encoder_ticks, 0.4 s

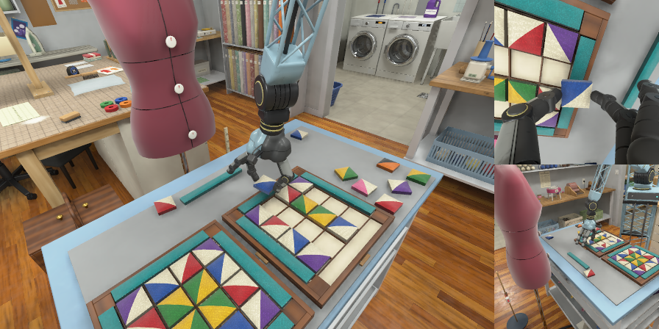R joints 24 50 -10 110 29 17 -36, 605 -332 84, 9 -4 -100, 92 -37 10, 52, tips 0 -39 176, 30 111 167, 0 36 178, -30 111 168. Torso joints 664. Base. Camera 499 240 563, 22 -78 -58, -97 -24 -5
2320,2616,1936,3298,2382,2242,1640,52,0,-39,176,30,111,167,0,36,178,-30,111,168,664,0,0,2048

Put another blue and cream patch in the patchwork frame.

2325,2594,1981,3397,2461,2120,1702,37,0,-37,176,30,111,167,0,31,177,-30,110,168,664,0,0,2048
